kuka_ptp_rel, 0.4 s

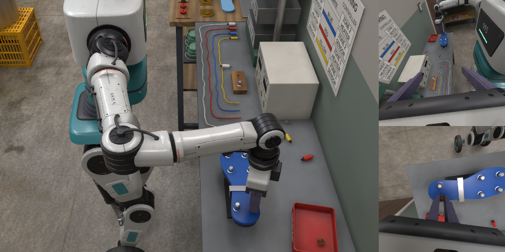R joints 67 84 -66 92 -92 91 -152, 402 -527 98, 0 0 -100, 35 93 0, 14. L joints 52 64 -3 128 -56 92 -17, 318 175 362, 18 -73 -66, -98 -14 -11, 128. Torso joints 388. Base. Camera 185 -1132 956, 6 73 -69, 100 -8 0

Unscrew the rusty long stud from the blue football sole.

R: PTP_REL {A1 -0.34, A2 -0.10, A3 0.40, A4 0.31, A5 -0.48, A6 0.18, A7 -12.30}
R: GRIP(24.9)
